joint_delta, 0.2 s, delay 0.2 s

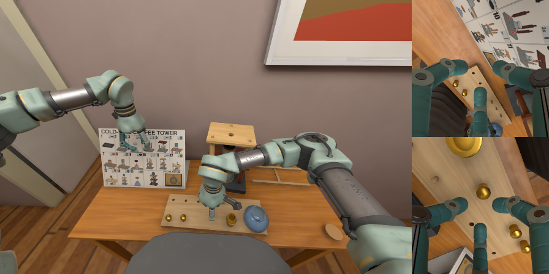R joints 83 15 -99 119 -133 100 134, 360 -7 99, 1 0 -100, -50 87 0, 34, tips 0 -26 147, 22 13 146, -21 12 146. L joints 106 48 -100 95 -115 111 11, 518 289 268, 0 0 -100, 100 2 0, 36, tips 0 26 147, 23 -13 147, -23 -13 147. Torso joints 358. Base. Camera 113 5 645, 78 3 -62, 4 -100 0

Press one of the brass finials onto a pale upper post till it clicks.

R476502480507471488510503t500499500i501501500m498501500 L500500500500500500500499t500500500i500500500m500500500 B500500500
